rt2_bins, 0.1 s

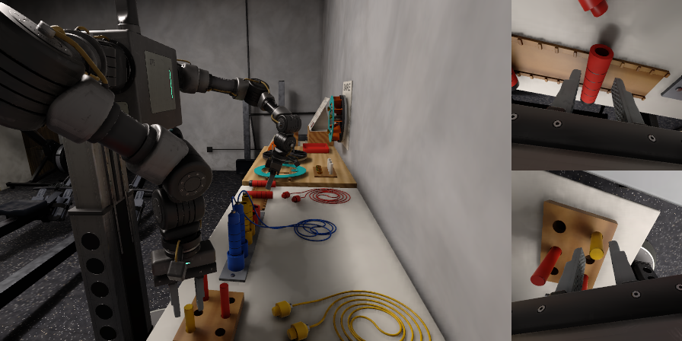R 308 -456 77, 0 0 -100, -91 -42 0, 33. L 455 312 70, -34 3 -94, -9 -100 0, 42. Base. Camera 473 -924 474, -6 96 -26, 100 5 -2

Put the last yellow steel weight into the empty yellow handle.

0 128 128 128 128 128 128 255 128 128 128 128 128 128 157 128 128 128
